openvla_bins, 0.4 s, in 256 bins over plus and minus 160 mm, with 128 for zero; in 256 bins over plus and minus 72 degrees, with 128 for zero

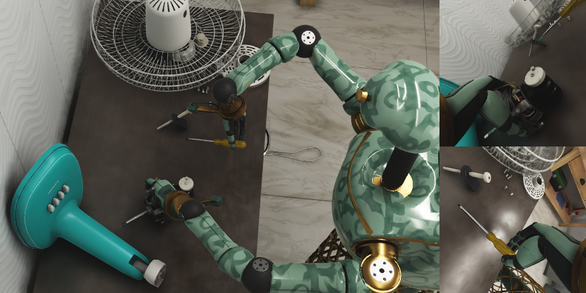R 37 -11 1762, 3 88 47, 34 -45 82, 12, tips 12 26 104, 17 51 106, 4 51 105. L -133 128 1735, -15 39 91, 60 77 -23, 71, tips 3 1 103, 19 -84 106, 4 -81 105. Camera 1615, 3 -50 -86

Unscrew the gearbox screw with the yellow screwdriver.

122 124 133 112 113 110 0 128 128 128 128 128 128 128 128 128 128 128 128 128 128 128 177 128 128 128 128 128 128 128 128 128
